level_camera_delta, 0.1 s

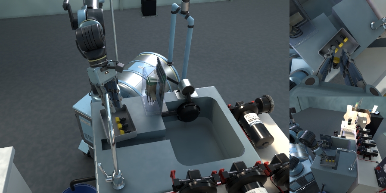R -115 645 657, 24 92 -30, -64 -8 -77, 22. Camera 1699, 0 68 74, 100 0 0

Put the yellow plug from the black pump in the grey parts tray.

R503521499500499500478
